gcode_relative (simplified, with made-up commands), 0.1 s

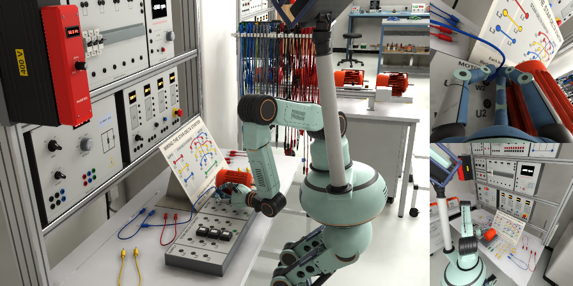R 331 206 88, 92 -36 -14, -34 -92 17, 4, tips 0 -20 146, 4 0 146, -5 2 147. Base. Camera -196 1634 881, 33 -87 -36, -94 -34 -3

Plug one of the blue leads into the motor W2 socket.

G91 G1 X-1.4 Y1.6 Z-0.6 A0.0 B0.0 C0.0 S26.4
